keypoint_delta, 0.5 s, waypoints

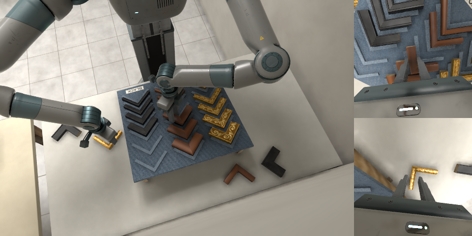R -322 1031 308, 0 100 0, -85 0 53, 37. L -33 974 394, 6 98 -20, 48 15 87, 28. Base. Camera 1086, -2 93 37, 100 2 0

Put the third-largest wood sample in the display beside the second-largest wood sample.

R500534500500500499500500499 L501513496495498492504501509 B500500500
